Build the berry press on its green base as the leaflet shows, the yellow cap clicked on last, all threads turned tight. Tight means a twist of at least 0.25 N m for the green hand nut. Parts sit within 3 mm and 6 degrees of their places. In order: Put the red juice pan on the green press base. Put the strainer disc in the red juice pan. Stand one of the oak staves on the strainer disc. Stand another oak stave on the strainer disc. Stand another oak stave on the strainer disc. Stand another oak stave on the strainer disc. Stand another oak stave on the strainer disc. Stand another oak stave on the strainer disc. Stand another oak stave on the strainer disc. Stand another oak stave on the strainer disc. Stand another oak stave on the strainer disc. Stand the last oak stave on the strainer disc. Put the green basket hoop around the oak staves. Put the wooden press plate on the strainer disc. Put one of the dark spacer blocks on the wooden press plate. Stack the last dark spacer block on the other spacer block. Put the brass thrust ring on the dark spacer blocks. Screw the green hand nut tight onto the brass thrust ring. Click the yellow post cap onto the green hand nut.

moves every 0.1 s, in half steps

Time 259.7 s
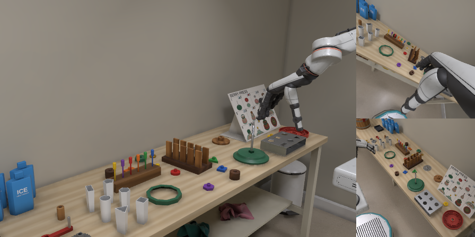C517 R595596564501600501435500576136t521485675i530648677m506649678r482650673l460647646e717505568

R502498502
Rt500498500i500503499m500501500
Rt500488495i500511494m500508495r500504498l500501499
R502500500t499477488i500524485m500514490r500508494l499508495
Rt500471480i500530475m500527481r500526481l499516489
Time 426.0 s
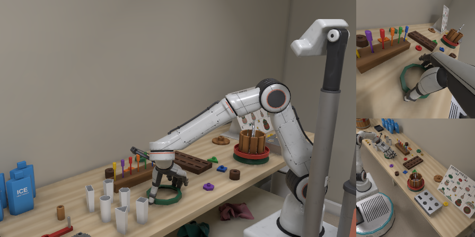C517 R487679578479597510543500590136t524513681i534683658m505669676r479661669l453662635e582567543

Rt496521501r503488504
R504500501
R504482501
R504456501
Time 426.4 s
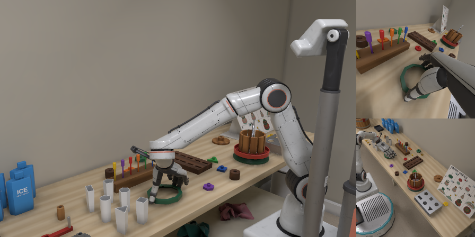C517 R487678578479597510543500590136t524512681i534683658m505669676r480661669l453662635e582567543

R505424505
R512404510
R526400523
R538410535
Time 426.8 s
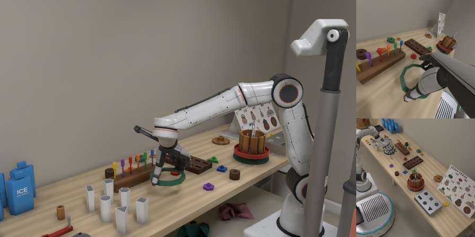C517 R491658582479597509543501590136t524512681i534683658m505669676r480661669l453662635e592563544

R554424550
R564440560
R571456568
R576468573
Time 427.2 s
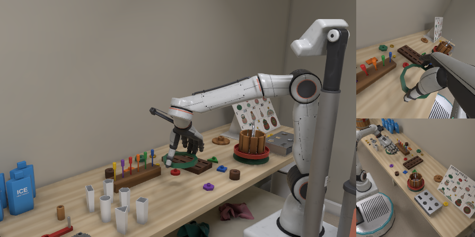C517 R505646595479597509543501590136t524513681i534683658m505669676r480661669l453662635e607560546

R578476573
R578476573
R578476573
R578476573
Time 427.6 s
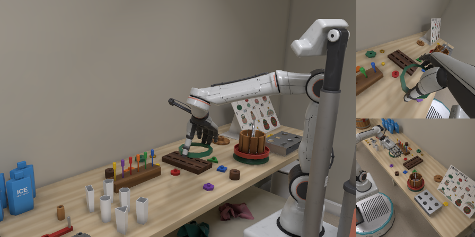C517 R519642609478597508542502591136t524513681i534683658m505669676r480661669l453662635e621559545

R578478573
R580476575504502499500
R578476573
R578476575
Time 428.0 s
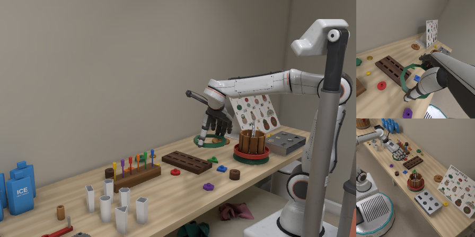C517 R538636627478597508543502590136t524513681i534683658m505669676r480661669l453662635e631560539

R576476573
R576476573
R580476575
R578476575
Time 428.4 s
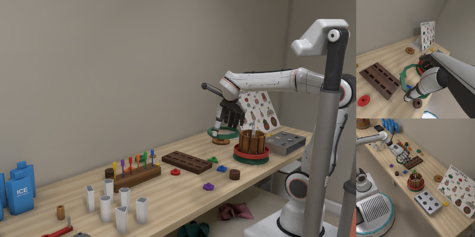C517 R552632641478597508543502590136t524513681i534683658m505669676r480661669l453662635e633561533

R578474575
R576474575
R578476575
R578476575504500499500
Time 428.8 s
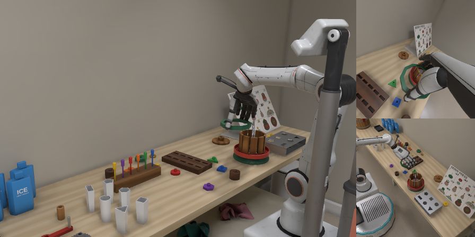C517 R571627659478597508543502590136t524513681i534683658m505669676r480661669l453662635e628560532

R578476575
R578476575
R578476575
R574482572
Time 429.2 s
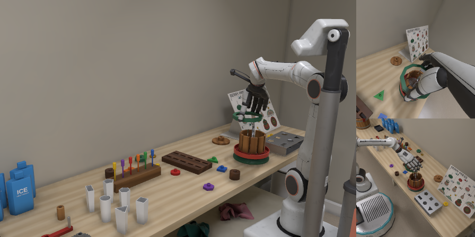C517 R587622674478597508542502591136t524513681i534683658m505669676r480661669l453662635e623559536

R564508562
R548540547
R526570527
R508586510
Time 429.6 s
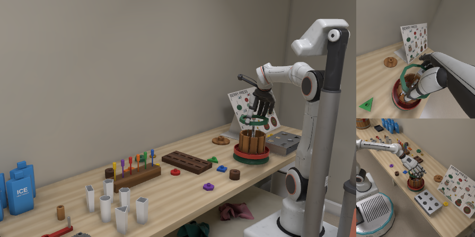C517 R596633683478597508542502591136t524513681i534683658m505669676r480661669l453662635e620559543

R500576500
R498552500502502498500
R498524500
hold
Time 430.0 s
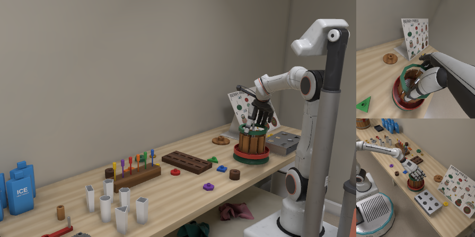C517 R596642683479597509543501590136t524513681i534683658m505669676r480661669l453662635e620559545

hold
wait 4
R500500498
hold
hold
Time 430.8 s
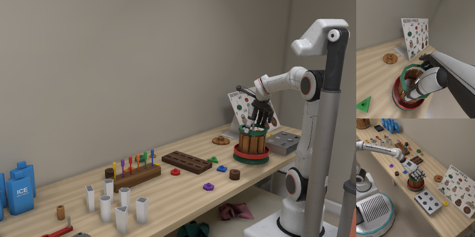C517 R595642683479597510543501590136t524513681i534683658m505669676r480661669l453662635e620559545

hold
R501508494502500502500
R502518490503500505500
R501522492
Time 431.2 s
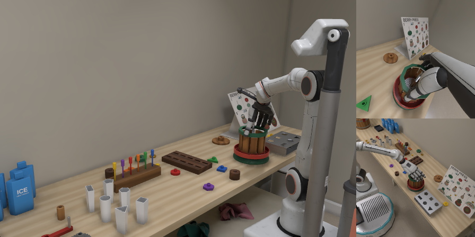C517 R596645682477597511543500590136t524513681i534683658m505669676r480661669l453662635e620559544

R500518498
R500516500
R500516500
R500510498
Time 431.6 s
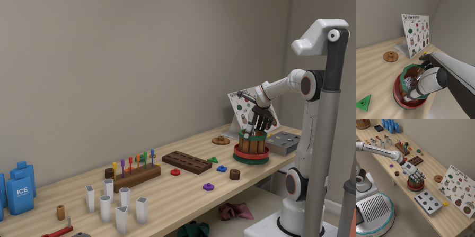C517 R595649682477597511543500590136t524512681i534683658m505669676r480661669l453662635e620559545

hold
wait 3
Rt497492499m500510496r498510496
hold
Rm500510496r497509496
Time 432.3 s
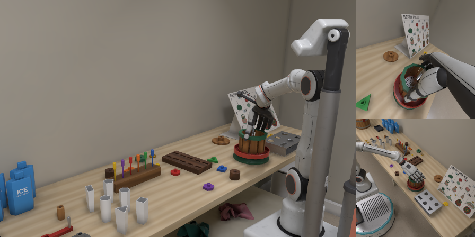C517 R595649682477597511543500590136t522511681i534683658m505674674r479666668l453662635e620559545

Rm500506497r499509495
Rm501502499r500509495
R500498500500498500500r501507495
Rr501503498
